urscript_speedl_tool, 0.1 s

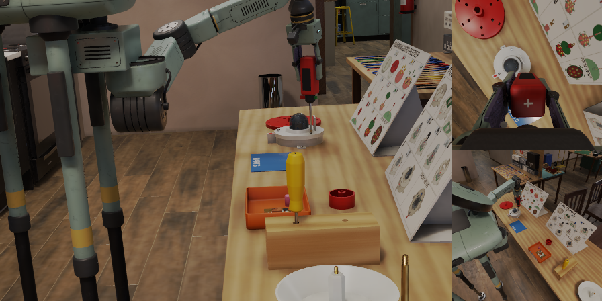R 222 279 1849, 13 98 16, 84 -2 -54, 42. Base. Camera 1291, -2 26 97, 100 6 0

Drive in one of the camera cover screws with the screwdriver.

speedl(in_tool([-0.009, 0.007, 0.029, 0.00, 0.00, 0.00]), a=5)
rq_move(190)
set_base([0.000, 0.000, 0.00])
